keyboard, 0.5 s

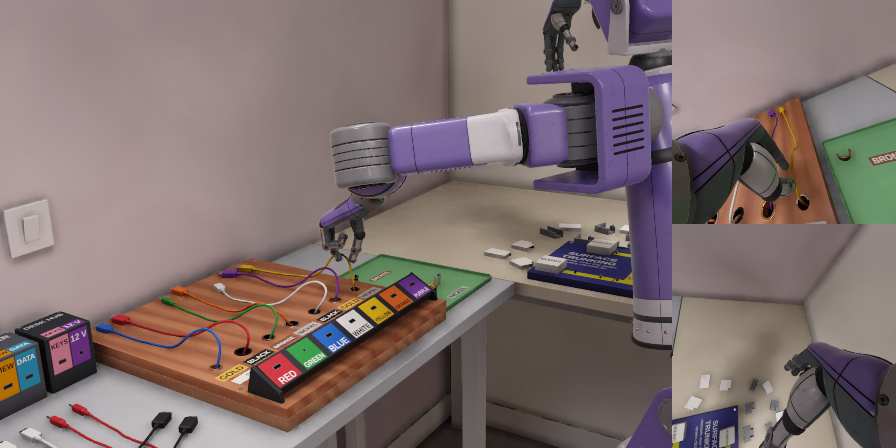R 519 208 1940, 9 88 -47, -22 47 85, 96, tips 15 -12 123, 21 106 124, 4 106 125, -13 107 122. L -7 537 1540, 3 100 8, 93 0 -36, 5, tips 15 -32 124, 15 -61 125, 7 -44 74, -10 -40 66. Base. Camera 645, -1 29 96, 100 5 0

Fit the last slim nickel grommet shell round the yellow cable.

L> r10
